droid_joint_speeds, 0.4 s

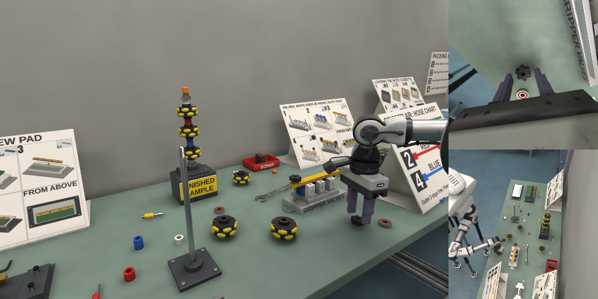R joints 89 86 -98 137 -99 88 -36, 546 -109 884, 0 0 -100, 100 -9 0, 45. Torso joints 678. Base. Camera 82 354 1238, 93 -22 -28, -25 -97 -5

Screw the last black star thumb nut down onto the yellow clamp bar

[0.00, -0.03, -0.10, -0.02, -0.09, -0.04, -0.01, 0.59, 0.000, 0.000, 0.000, 0.000]
